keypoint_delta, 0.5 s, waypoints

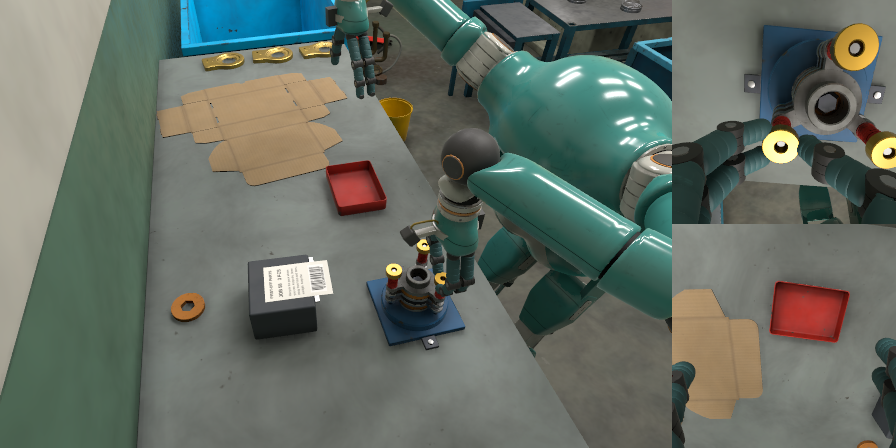R 21 444 888, 0 100 0, 39 0 -92, 126, tips 0 -75 146, 12 74 147, -12 74 147. L 164 593 486, 0 100 -1, -27 0 96, 17, tips 0 17 145, 12 -17 146, -12 -17 147. Base. Camera 715, -1 70 72, 100 1 0

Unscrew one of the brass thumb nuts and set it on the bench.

R500500500 L501499498486499467510500533t500479490i500516494m500517493 B500500500
